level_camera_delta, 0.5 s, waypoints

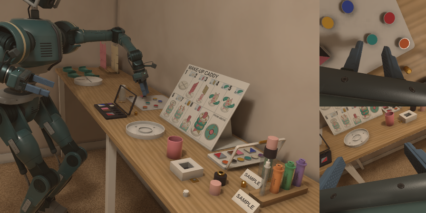R -371 285 1009, 92 35 19, 20 1 -98, 110. L -48 439 1601, 32 94 -7, -24 1 -97, 36. Base. Camera 509, 2 31 95, 100 -7 0

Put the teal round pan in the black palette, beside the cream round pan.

R500500500 L517547496500498500500 B500500500
